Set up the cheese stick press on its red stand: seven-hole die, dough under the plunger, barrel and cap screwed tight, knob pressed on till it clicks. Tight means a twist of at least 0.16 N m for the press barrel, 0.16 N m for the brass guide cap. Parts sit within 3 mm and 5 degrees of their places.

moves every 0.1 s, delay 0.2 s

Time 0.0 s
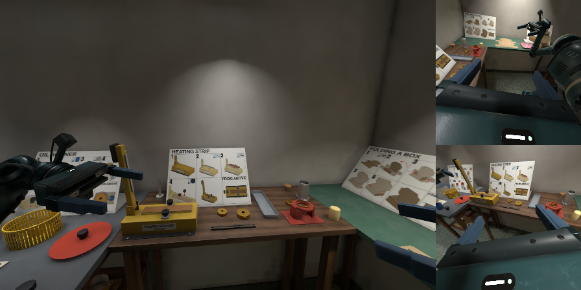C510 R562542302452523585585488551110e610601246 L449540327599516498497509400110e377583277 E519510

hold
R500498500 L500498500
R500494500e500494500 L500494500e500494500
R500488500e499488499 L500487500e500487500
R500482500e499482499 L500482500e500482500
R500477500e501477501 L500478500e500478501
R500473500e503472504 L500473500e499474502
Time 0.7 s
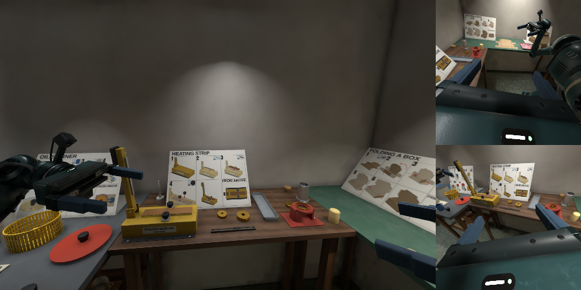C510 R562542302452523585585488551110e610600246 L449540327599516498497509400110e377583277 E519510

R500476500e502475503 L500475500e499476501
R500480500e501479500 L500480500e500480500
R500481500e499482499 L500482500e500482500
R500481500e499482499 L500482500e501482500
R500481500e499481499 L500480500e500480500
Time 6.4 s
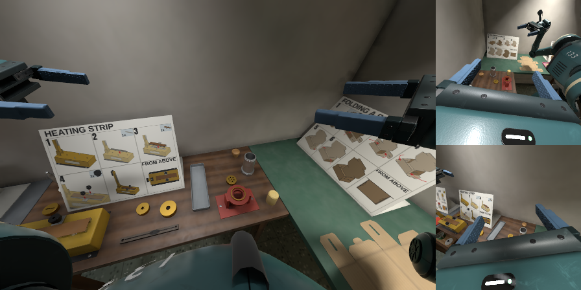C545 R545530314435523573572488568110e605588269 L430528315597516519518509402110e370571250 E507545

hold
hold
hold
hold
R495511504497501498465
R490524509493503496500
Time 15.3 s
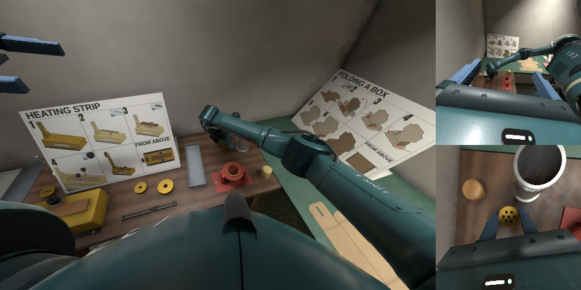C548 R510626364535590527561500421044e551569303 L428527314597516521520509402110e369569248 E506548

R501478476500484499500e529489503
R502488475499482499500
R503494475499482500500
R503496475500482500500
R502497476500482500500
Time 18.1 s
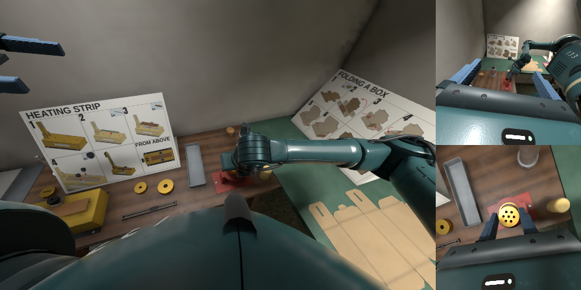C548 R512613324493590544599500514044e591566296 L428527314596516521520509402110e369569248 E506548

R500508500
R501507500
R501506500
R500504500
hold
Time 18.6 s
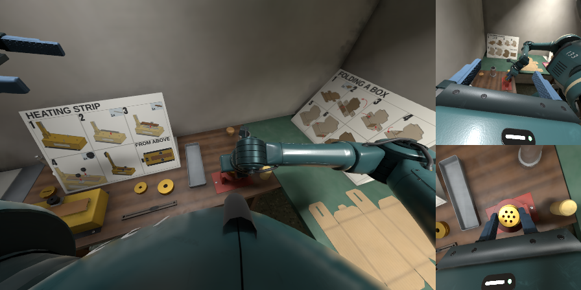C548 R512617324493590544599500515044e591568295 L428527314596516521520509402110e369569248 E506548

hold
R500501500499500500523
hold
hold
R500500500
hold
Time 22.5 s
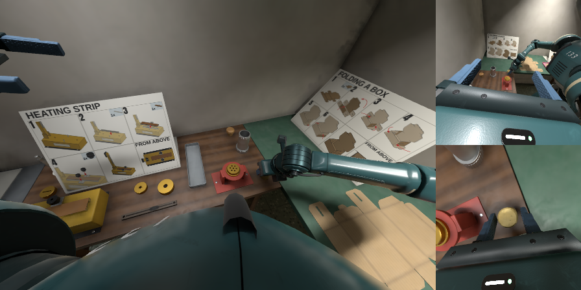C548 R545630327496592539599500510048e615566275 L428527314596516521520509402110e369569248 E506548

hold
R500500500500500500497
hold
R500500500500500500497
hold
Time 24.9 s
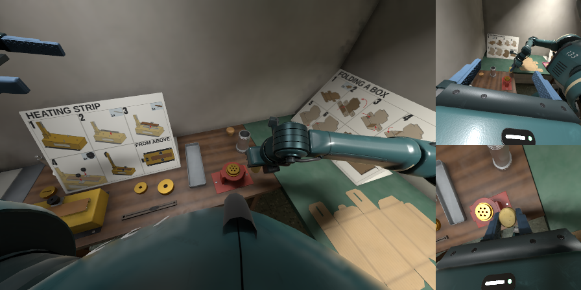C548 R526606321495592538599500514031e601559291 L428527314596516521520509402110e369569248 E506548

R479502497
R489505498500499500500
R496504499
R500503500
hold
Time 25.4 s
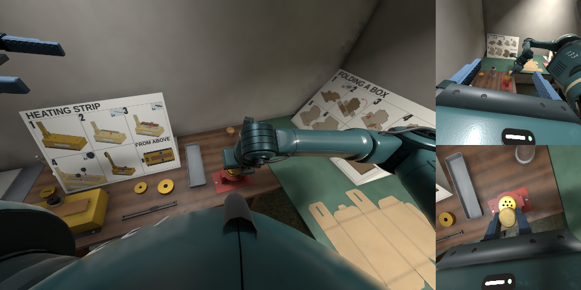C548 R513606319494592538599500516031e591561297 L428527314596516521520509402110e369569248 E506548

hold
hold
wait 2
R498502506
R497504512
R497506513
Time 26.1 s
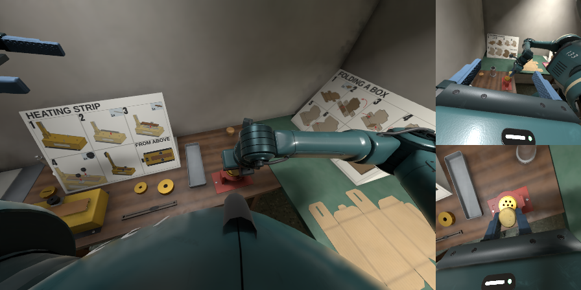C548 R513607320494592538599500516031e591561297 L428527314596516521520509402110e369570248 E506548

R498507511
R499507506
R500506502
R500503500
hold
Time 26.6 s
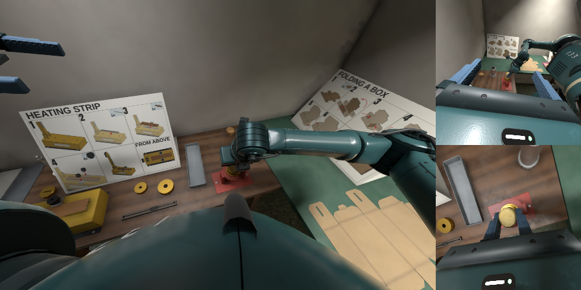C548 R512611324494592538599500516031e590563297 L428527314596516521520509402110e369569248 E506548

hold
R500501500500500500540
R500501500500500500540
R500501500500500500540
R500500500500500500538
hold
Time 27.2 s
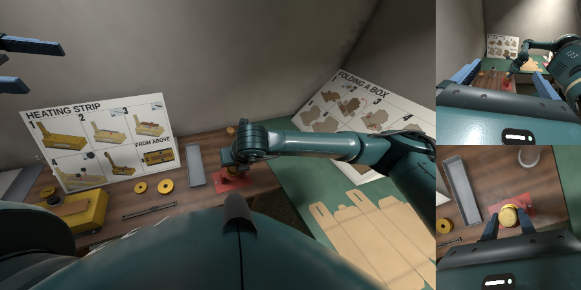C548 R512611324494592539599500516049e590563297 L428527314596516521520509402110e369570248 E506548

hold
hold
hold
R500494499
R501485496
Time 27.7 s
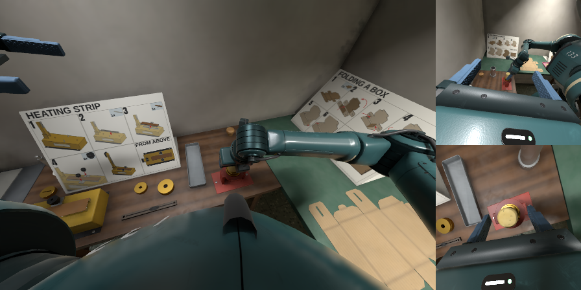C548 R512611324494592539599500516078e590563297 L428527314596516521520509402110e369569248 E506548

R503476497499499500500
R505469501497497499500e504479503
R509473513494493498500
R512486528491489496500
R515498540489487495500
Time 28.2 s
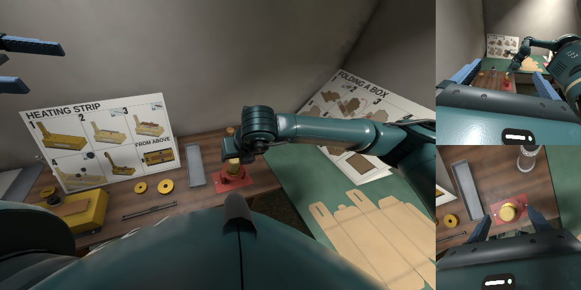C548 R515598326494594534598499521078e592555298 L428527314597515521520509402110e369570248 E506548

R516507548489485495500
R516512551488484495500
R516514551488484495500
R515516546490486496500
R513519538492489497500
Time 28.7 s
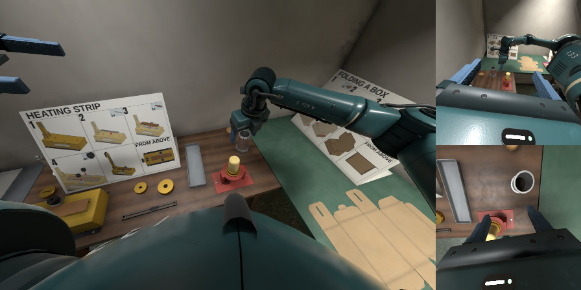C548 R523602351496599510588498548078e586552301 L428527314596516521520509402110e369570248 E506548

R509520526495492497500
R504518513498496498500
R502514504500498499500
R501509501
hold
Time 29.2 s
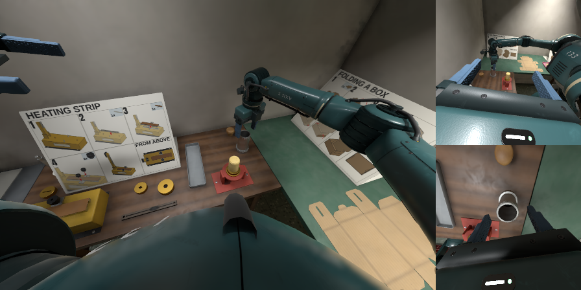C548 R527611363499600500581501559078e575554305 L428527314596516521520509402110e369570248 E506548

R499501500
hold
hold
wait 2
R499508499500500500487
R499515499
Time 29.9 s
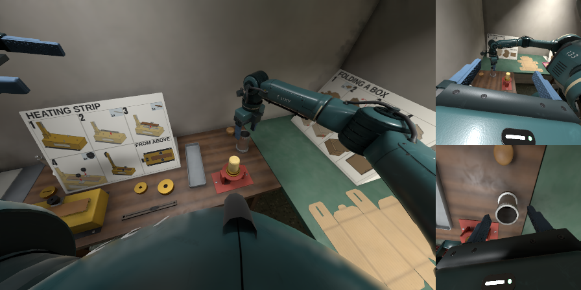C548 R527612363500600500581500559078e575555305 L428527314596516521520509402110e369570248 E506548

R499517499
R499514499
R499510499
R500505500
R500502500
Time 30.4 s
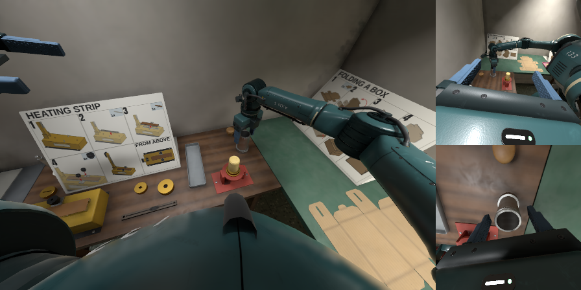C548 R527619362500600500581500559074e574558304 L428527314596516521520509402110e369570248 E506548

hold
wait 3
R500500500500500500460
R500500500500500500460
R500500500500500500460
R500500500500500500460
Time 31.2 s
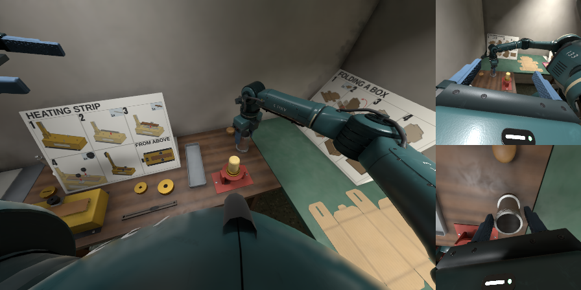C548 R527620362500600500581500559059e574558304 L428527314596516521520509402110e369570248 E506548

R500500500500500500490
R500500500500500500490
R500494500500500500490
R500482500
R499467497
R497454492500499500500
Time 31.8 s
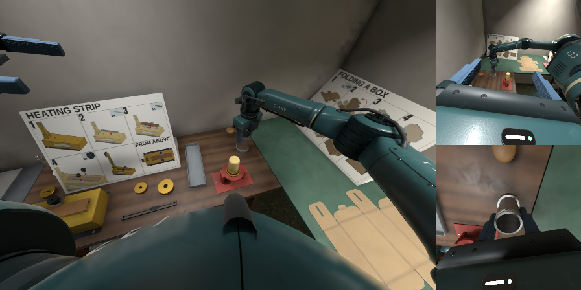C548 R527618362500600500581500559048e575557304 L428527314596516521520509402110e369570248 E506548

R494451485500497500500
R492454476499495500500
R489459468499494500500
R486464462500493500500
R484470458499492500500
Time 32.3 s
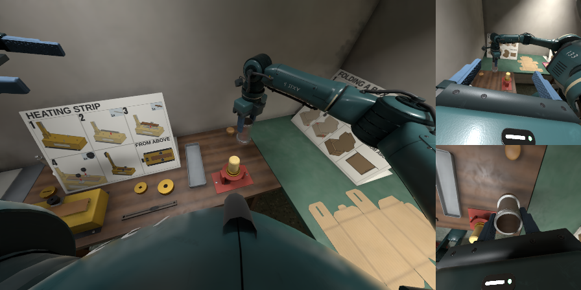C548 R524594354499600501578500563048e581546304 L428527314597515521520509402110e369570248 E506548

R483474455499491500500e505484498
R483480454499491500500e504481498
R484487457499492500500e501486499
R487498467499494500500
R492509481500496500500
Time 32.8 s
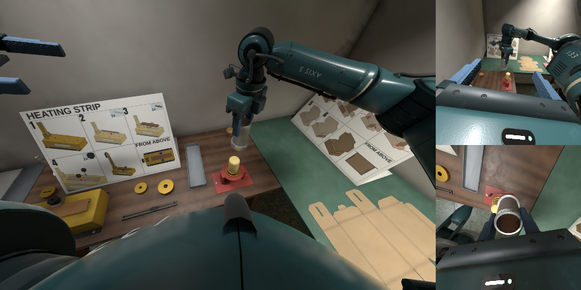C548 R515580331500600501567500574048e584538303 L428527314597516521520509402110e369569248 E506548

R497514492
R499509498
R500504499
hold
R500500500
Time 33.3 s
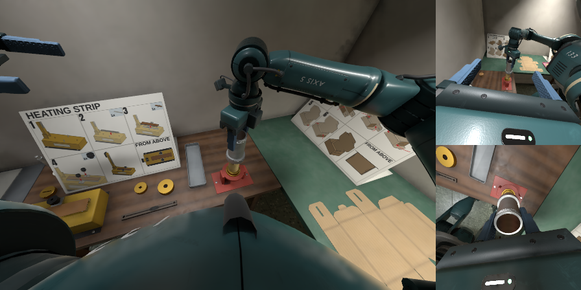C548 R512584323500600500563500578048e584540303 L428527314596516521520509402110e369569248 E506548

hold
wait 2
R499504501
R499509501
R500511501
R500512500
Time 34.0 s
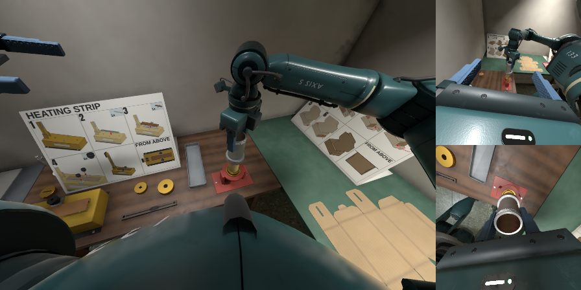C548 R512586324500600500563500578048e584541303 L428527314596516521520509402110e369570248 E506548

R500516499
R500520500
R500523500
R501523500
R500519500
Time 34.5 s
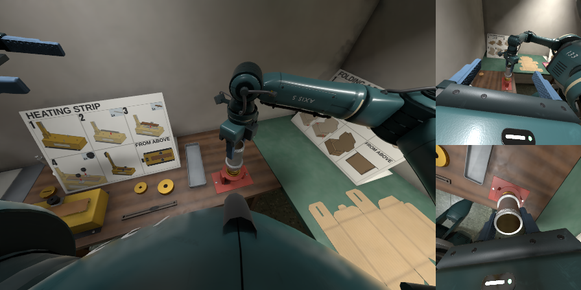C548 R512596324500600500563500578048e584546302 L428527314596516521520509402110e369570248 E506548

R500514500
R500510500
R500507500
R500504501
hold
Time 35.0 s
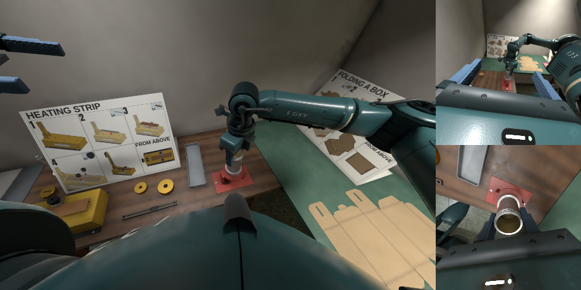C548 R512603324500600501563500578048e584550302 L428527314596516521520509402110e369570249 E506548

hold
R500504501499523500500
R500504501499545500500
R500504501499552500500
R500504501499553501500
R500503501499554501500
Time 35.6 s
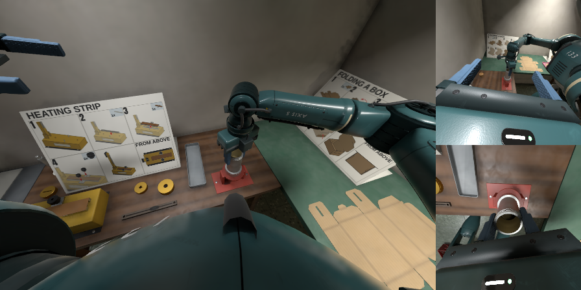C548 R512603324500600501594500535048e584551302 L428527314597515521520509402110e369570249 E506548

R499503501499553501500
R499503501499554501500
R499503501499555502500
R499503501499554502500
R499502501499554502500
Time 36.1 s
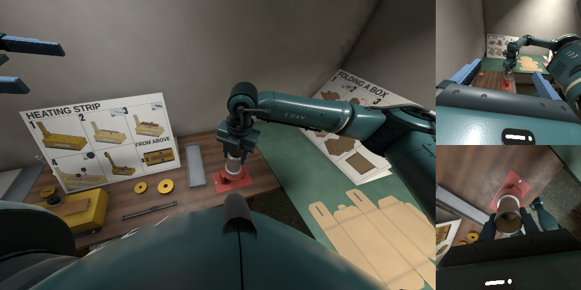C548 R512603323501600501579500439048e584553302 L428527314596516521520509402110e369570249 E506548

R499502501500553501500
R499502501500550501500
R499502501500532501500
R499502501500511501500
hold
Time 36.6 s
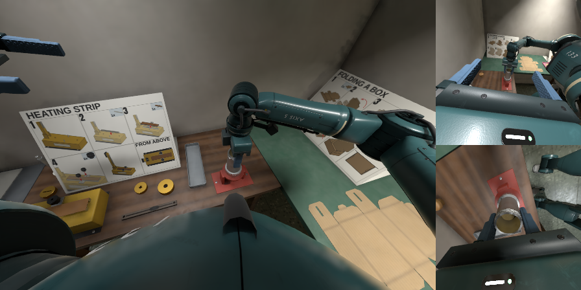C548 R512603323500600500504500400048e584556302 L428527314596516521520509402110e369570249 E506548

hold
R499502501500500501510
hold
hold
hold
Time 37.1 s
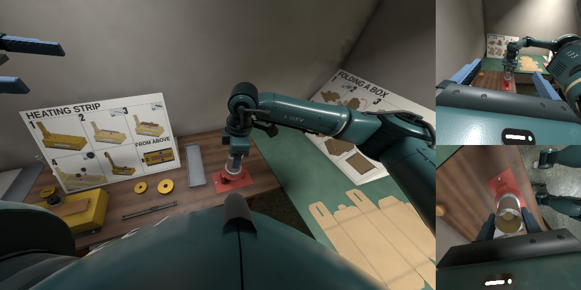C548 R512604323500600500503500400058e584556301 L428527314596516521520509402110e369569248 E506548

R500500500500497500500
R500500500500478500500
R500500500501456500500
R500499500501448500500
R500500500501447500500
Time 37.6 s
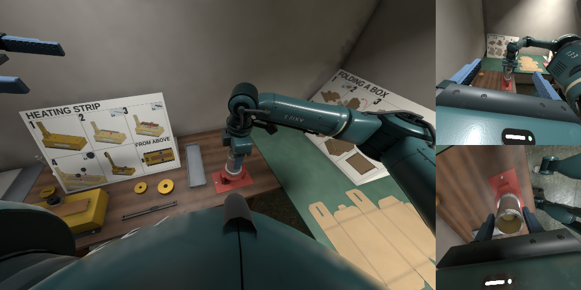C548 R512604323500600500536500407058e584555301 L428527314596516521520509402110e369569248 E506548

R500500500501446500500
R500500500500446500500
R500499500500446499500
R500500500501445500500
R500500500501445500500
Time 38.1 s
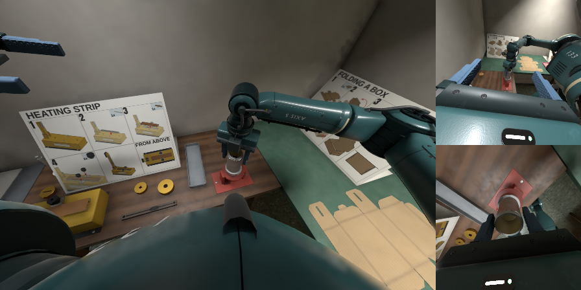C548 R512604323500600500598500482058e584553302 L428527314596516521520509402110e369569248 E506548

R501500500501446500500
R500500500500446500500
R500500500500446500500
R499500500501445500500
R500500500501447500500
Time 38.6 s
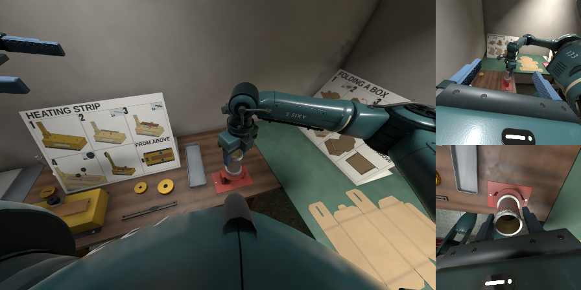C548 R512604323500600500565500576058e584551302 L428527314596516521520509402110e369570248 E506548

R500500500500447500500
R500500500500447500500
R500499500501445500500
R500499500501446500500
R500500500500446500500
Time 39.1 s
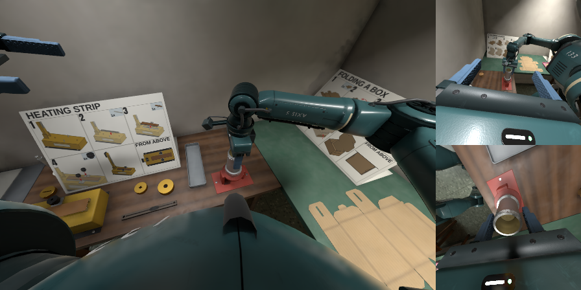C548 R512603323500600500468500595058e585549302 L428527314597516521520509402110e369570248 E506548

R500500500500447500500e499493501
R500500500501446500500
R500500500501446500500
R500500500500446500500
R500500500500446500500
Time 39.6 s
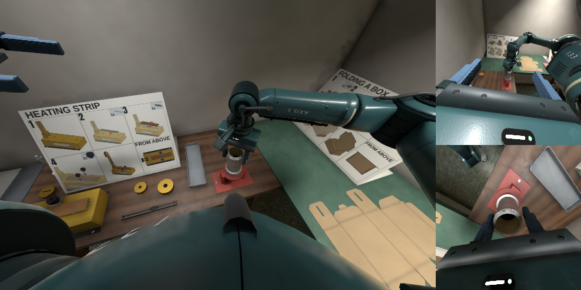C548 R512603323499600500402499521058e585547302 L428526314597515521520509402110e369569249 E506548

R500500500501446500500
R500500500501446500500
R500500500501445499500
R500500500501449499500
R500499500500469500500
